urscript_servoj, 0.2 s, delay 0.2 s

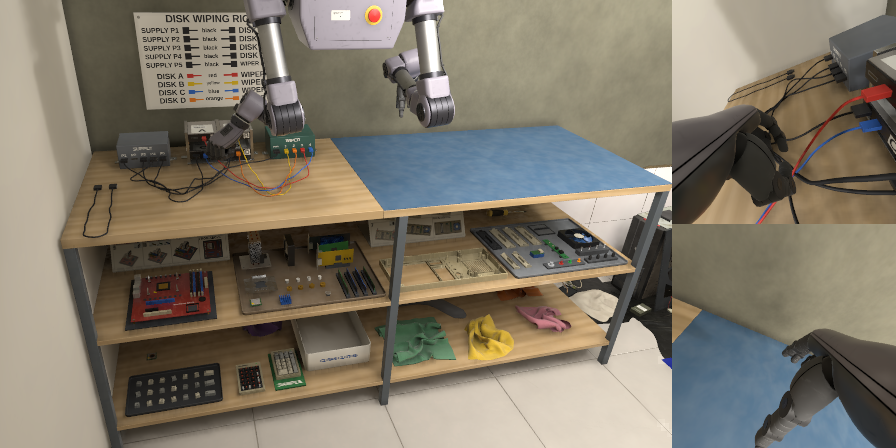R joints -27 6 134 -9 -73 24, 321 -320 187, 0 0 -100, 94 -34 0, 96, tips 15 -12 123, 26 105 124, 5 106 125, -16 106 122, -40 102 103. L joints -23 -8 104 -44 -86 118, 244 346 64, 17 5 -99, 37 -93 2, 5, tips 16 -32 108, 22 -60 110, 5 -44 74, -11 -40 66, -27 -38 59. Torso joints 664. Base. Camera -1475 423 736, 85 -24 -47, -26 -97 3
servoj([-0.4682, 0.1049, 2.3336, -0.1630, -1.2656, 0.4239]) # right
rq_move(0) # right
set_thumb([0.015, -0.012, 0.123]) # right
set_index([0.026, 0.105, 0.124]) # right
set_middle([0.005, 0.106, 0.125]) # right
set_ring([-0.016, 0.106, 0.122]) # right
set_little([-0.040, 0.102, 0.103]) # right
servoj([-0.4075, -0.1314, 1.8070, -0.7681, -1.5024, 2.0552]) # left
rq_move(242) # left
set_thumb([0.016, -0.032, 0.108]) # left
set_index([0.022, -0.060, 0.110]) # left
set_middle([0.005, -0.044, 0.074]) # left
set_ring([-0.011, -0.040, 0.066]) # left
set_little([-0.027, -0.038, 0.059]) # left
set_torso([0.664])
set_base([0.000, 0.000, 0.0000])

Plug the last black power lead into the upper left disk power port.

servoj([-0.4699, 0.1153, 2.3343, -0.1589, -1.2657, 0.4312]) # right
servoj([-0.4075, -0.1369, 1.8057, -0.7718, -1.5005, 2.0548]) # left
set_ring([-0.012, -0.041, 0.065]) # left
set_little([-0.027, -0.038, 0.060]) # left
set_base([0.000, 0.048, -0.0005])
